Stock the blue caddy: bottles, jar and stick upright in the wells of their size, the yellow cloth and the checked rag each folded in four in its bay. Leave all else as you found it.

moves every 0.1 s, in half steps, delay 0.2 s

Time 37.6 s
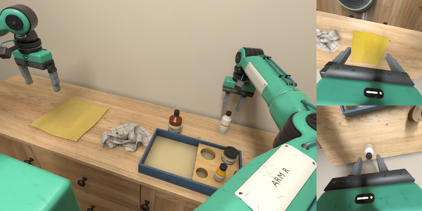C535 R579608403499600500405499531044e573560310 L400587388499600499405500531110e312545364

hold
R500512500
R502528499e496510509
R502536501e495512505
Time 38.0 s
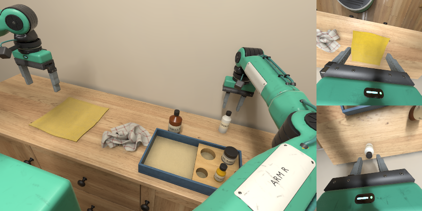C535 R579608404500600500405500531044e573560310 L400587388499600499405500531110e312545364

R502534499
R500526500
R500516500
R499508498
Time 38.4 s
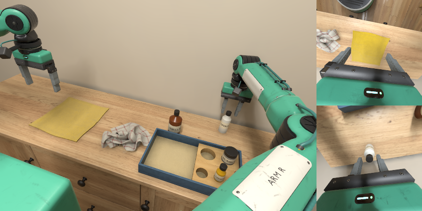C535 R580616404500600500405500531044e573562310 L400587388499600499405500531110e312545364

hold
hold
R499498498500500500496
hold
R499498498500500500496
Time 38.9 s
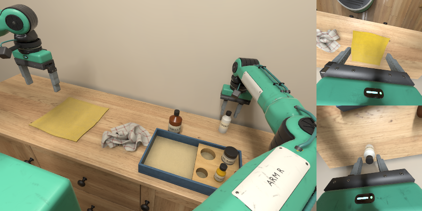C535 R580617404500600500405500531044e573563310 L400587388499600499405500531110e312545364

R499498498500500500496
R499498498500500500496
R499498498500500500496
R499498496500500500496
